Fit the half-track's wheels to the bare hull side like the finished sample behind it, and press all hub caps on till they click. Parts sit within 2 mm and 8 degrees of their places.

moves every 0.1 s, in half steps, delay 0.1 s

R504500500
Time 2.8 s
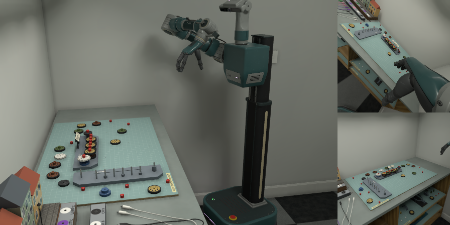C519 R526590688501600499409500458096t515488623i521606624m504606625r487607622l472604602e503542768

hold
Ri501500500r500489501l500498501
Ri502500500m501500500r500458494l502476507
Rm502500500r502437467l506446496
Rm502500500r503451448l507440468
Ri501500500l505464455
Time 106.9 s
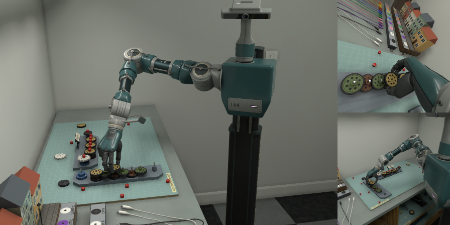C519 R444657559499600501466500406044t515517625i524575625m507576625r490542559l478541554e461572656

R504516502
R504518502
R502512502
hold
hold
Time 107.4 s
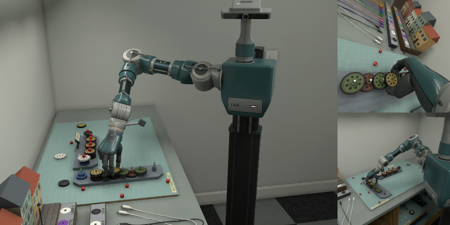C519 R444660559499600501466500406044t515517625i524575625m507576625r490542559l478541554e460573655

hold
R504502502t501503500i500498500m500498500
Rt499500500i500499500m500499500
Rt500499500i500501500m500501500
R504498502t500498500i500502500m500502500
R502496500t500498500i500503500m500502500
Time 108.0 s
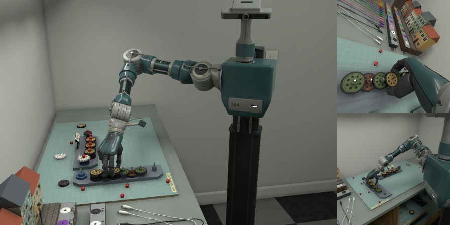C519 R444660559499600501466500406046t515516625i524577625m507577625r490542559l478541554e460574655

R502490500t500497500i500503500m500503500
R502472502t500495500i500505500m500505500r500500502l500500502
R501454508t500496500m500504500r501498503l500499504
R492452527500506500500t500498500m500502500r501498504
R480464552500512500500r500498503l501499503
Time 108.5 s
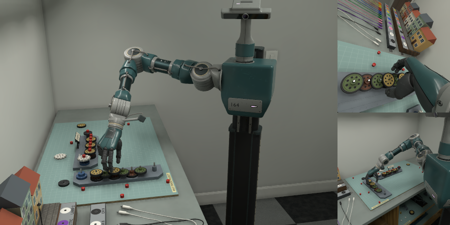C519 R444654560499600501466500406057t515511625i524582625m507583625r490540561l478540557e461572657

R466476581500520500500r500500502
R457486599500524500500r500500502
R456492608500528500500l500500501
R454494608500530502500r500500502
R454494608500534500500r500501501
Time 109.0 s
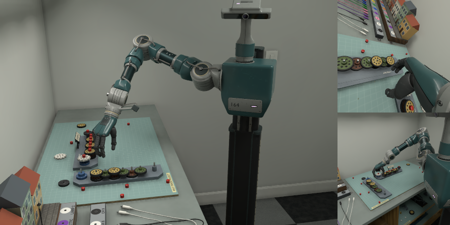C519 R434650582499600501448500414057t514510625i524583625m507583625r490539565l479539559e471559667

R454494608500536500500
R456494608500536500500e542476527
R456494606500536502500
R454494606500538500500
R454494606502540500500
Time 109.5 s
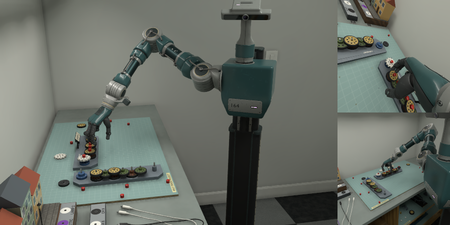C519 R422648609499600501425500434057t514510625i524583625m507583625r490540566l478539559e482551675

R456496606502540500500
R455494602502540500500
R455494602500540500500e515502513
R457494601500540500500
R458496603500540502500
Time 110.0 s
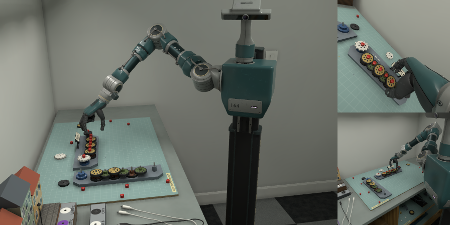C519 R410647635500600501407500463057t515510625i524583625m507583625r490540566l478539559e488548678

R456496604502540502500
R455504602502540500500
R453510602502540500500
R453516600500538500500
R455518602500536500500
